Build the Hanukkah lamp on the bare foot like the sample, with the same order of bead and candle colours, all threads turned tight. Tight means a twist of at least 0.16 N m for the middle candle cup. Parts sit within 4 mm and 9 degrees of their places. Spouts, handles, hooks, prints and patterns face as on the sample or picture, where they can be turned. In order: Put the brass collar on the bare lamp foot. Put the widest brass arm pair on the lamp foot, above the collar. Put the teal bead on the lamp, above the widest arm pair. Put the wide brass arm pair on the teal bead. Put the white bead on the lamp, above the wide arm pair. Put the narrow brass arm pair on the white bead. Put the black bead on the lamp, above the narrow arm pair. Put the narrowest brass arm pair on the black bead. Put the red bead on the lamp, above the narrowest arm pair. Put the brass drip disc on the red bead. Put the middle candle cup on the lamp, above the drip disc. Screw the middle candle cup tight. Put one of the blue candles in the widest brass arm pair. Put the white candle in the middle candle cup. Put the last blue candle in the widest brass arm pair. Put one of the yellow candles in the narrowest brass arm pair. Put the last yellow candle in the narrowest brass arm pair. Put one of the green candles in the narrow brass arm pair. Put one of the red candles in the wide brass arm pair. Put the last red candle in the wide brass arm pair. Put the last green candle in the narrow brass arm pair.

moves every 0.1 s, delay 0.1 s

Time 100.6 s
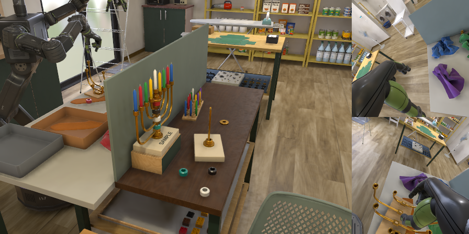C527 R371608699486598510561500580026t515518624i515575625m506544574r490541566l479539559e351586603 L398560771500600500400500491096t515512623i523394624m506394625r490460572l478463567e325554810

Lr500500498l501499495
R499496499i500501500 L498502497t500492501i500511501m500508500r500500496l501499497
R500486498 L497510491t500488501i500515501m500512500
R502475497501500501500 L496520484t500486501i501513500m500512500
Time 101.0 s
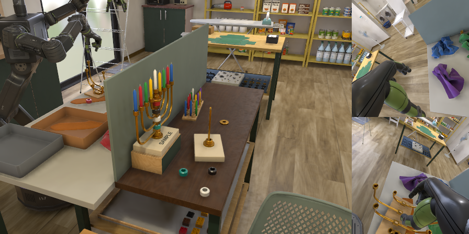C527 R371607698486598510561500580026t515518624i515575625m506544574r490541566l479539559e351585603 L397561770500600500400500491092t515507624i523402626m506399625r490460567l479461561e325554810

R504464497502500502500 L495531476t500488500i501511500m500512500l500500499
R505456496502500503500 L494538471t500487500i500512500m500512500
R505453495502500503500 L494540469t500487500i500512500m500512500
R504456495502500502500 L493540468t500488500i500512500m500512500
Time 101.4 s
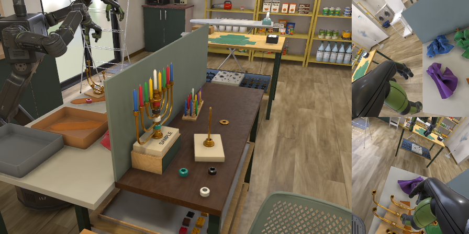C527 R373591697483598513561500579026t515518624i515576625m506544574r490541566l479539559e352579604 L396575760500600500400500491059t515490624i524419625m506415625r490460566l479461560e327560810

R503466496501499501500 L493540468t500490500i500507500m500512500e509513495
R502477497501499501500 L493541469t500492500i500505500m500505500e510512493
R500489498 L492540469500498500500t500498500i500503500m500505500
L490541469500496500500t500497500
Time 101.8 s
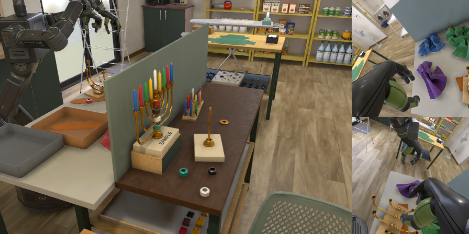C527 R375578696481597515560500580026t515518624i515576625m506544574r490541566l479539559e353572606 L393593747500600500400500491036t515478624i524428625m506427625r490460566l479461560e331566808

L488540469500495500500t500495499i500503499m500504499
L487539470500493500500t500499500i500501500m501501500
L484539471500490500500t500494499i500503500m500503499
L482538472500487500500t500501500i500499500m500500501
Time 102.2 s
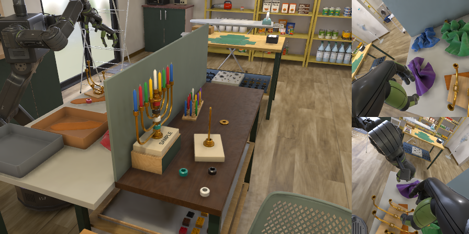C527 R375578695481597515560500580026t515518624i515576625m506544574r490541566l479539559e353572607 L388611734500600500402500481030t515476624i524431625m506430625r490460566l479461560e337573802

L479538472500485500500i500499500e519516471
L479536473500484499500m500499500e518507467
L479535474500483499500e517497465
L482533475499482500500e516492461
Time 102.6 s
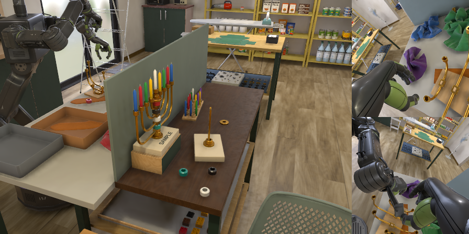C527 R375578695481597515560500580026t515518624i515576625m506544574r490541566l479539559e353572607 L379628722500600500408500460030t515476624i524430625m506430625r490460566l479461560e345579789

L487532477499481500500e514498460
L493530478500481500500e512503458
R499500501 L501530478500482500500e510508459
L512527479500482500500e506514463
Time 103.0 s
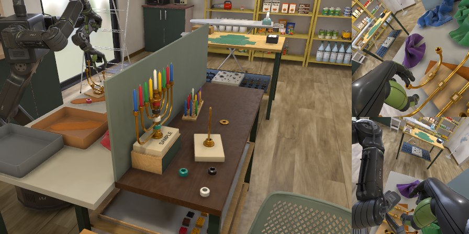C527 R375578695481597515560500580026t515518624i515576625m506544574r490541566l479539559e353572607 L375642711500600500423500436031t515476624i524430625m506430625r490460566l479461560e352578771

L523528482500483500500e503522466
L526527486499486500500
L517525493499492500500e498526484
L506520499500497499500e497523495
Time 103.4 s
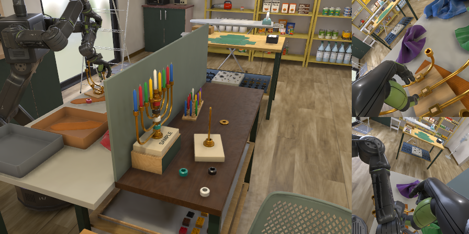C527 R375578695481597515560500580026t515518624i515576625m506544574r490541566l479539559e353572607 L385654704499600500440500420031t515476624i524430625m506430625r490460566l479461560e353585756

L500510501e498513498
hold
hold
hold
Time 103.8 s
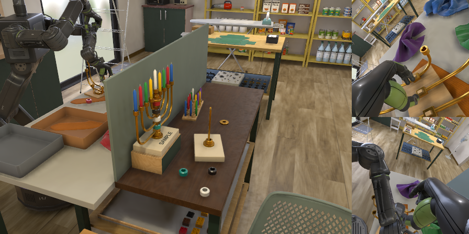C527 R374578695481597515560500580026t515518624i515576625m506544574r490541566l479539559e354572607 L385659704500600500441500420031t515476624i524430625m506430625r490460566l479461560e352592754

hold
hold
R499499502 L498498502
hold
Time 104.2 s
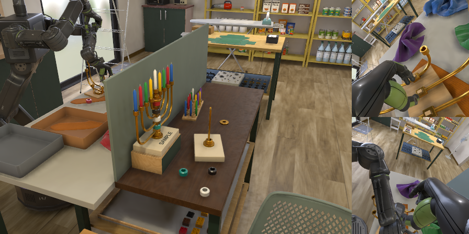C527 R375578695481597515560500580026t515518624i515576625m506544574r490541566l479539559e354572607 L385658704500600500440500420031t515476624i524430625m506430625r490460566l479461560e352592754

hold
hold
L498506499500501500500
L498514497500503500500e497514499
L498517498e496521498
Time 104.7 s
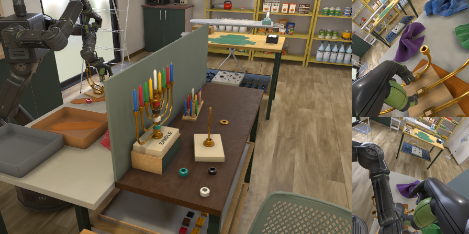C527 R375578695481597515560500580026t515518624i515576625m506544574r490541566l479539559e354572607 L385659704500600500440500420031t515476624i524430625m506430625r490460566l479461560e352592754

L499516500e495522500
L499515501e495519499
R498498502 L499513501e495515500
L499507501e497509500
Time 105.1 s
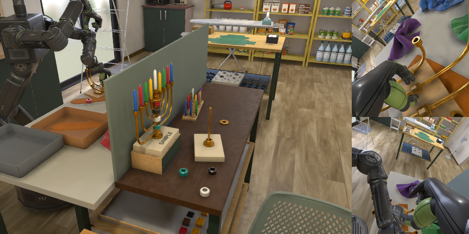C527 R375578696481597515560500580026t515518624i515576625m506544574r490541566l479539559e354572607 L385668703500600500438500421031t515476624i524430625m506430625r490460566l479461560e350602754

L499502501
R499499501
hold
Lt500496500i500504500m500504500
hold
